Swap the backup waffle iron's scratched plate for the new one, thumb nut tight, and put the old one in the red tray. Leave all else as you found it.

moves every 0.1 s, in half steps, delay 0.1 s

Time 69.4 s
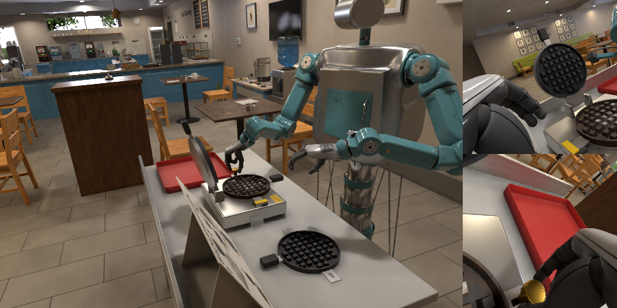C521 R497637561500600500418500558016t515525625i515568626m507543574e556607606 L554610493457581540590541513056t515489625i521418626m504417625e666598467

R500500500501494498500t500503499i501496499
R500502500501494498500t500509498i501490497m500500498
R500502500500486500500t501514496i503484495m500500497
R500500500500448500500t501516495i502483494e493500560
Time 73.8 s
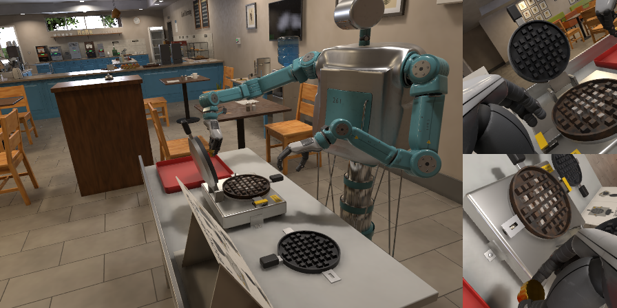C521 R473620577473595516532525409013t516527624i516565626m507545563e524567639 L547619516466592519593530521056t515489625i521418626m504417625e650611491

R499490509476566508500 L488514540490492493500e468498515
R507494504475564505500 L488514540490492493500
R511502505473564504500 L490514541493494493500
R513508506472564503500 L490514541493494493500
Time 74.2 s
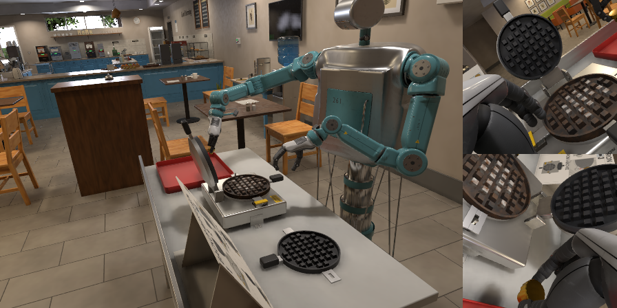C521 R473618579475596513484510402013t516527624i516565626m507545563e529565652 L544622525470595511593527525056t515489625i521418626m504417625e644612497

R513514509469564503500 L488512540491492492500
R513516513467562502500 L488514540491492492500
R508518520465560506500 L488514543491492492500e466492526
R503518528466560508500 L488514543493492493500e461488512
